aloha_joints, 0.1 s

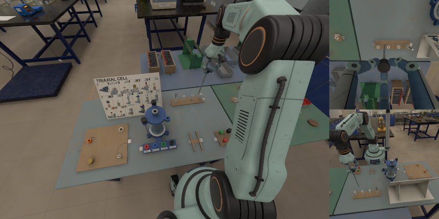R joints 15 30 68 1 77 -76, 559 -148 316, 0 0 -100, 49 87 0, 23, tips 0 -20 146, 16 9 146, -17 10 146. Torso joints 304. Base. Camera 41 198 718, 56 -9 -82, -16 -99 0
[0.263, 0.518, 1.185, 0.025, 1.339, -1.322, 0.16, 0.000, -0.020, 0.146, 0.016, 0.009, 0.146, -0.017, 0.010, 0.146, 0.304, 0.000, 0.000, 0.000]

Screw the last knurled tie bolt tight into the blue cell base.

[0.207, 0.399, 1.322, 0.021, 1.324, -1.265, 0.06, 0.000, -0.009, 0.141, 0.002, 0.001, 0.138, -0.003, 0.001, 0.138, 0.304, 0.000, 0.000, 0.000]
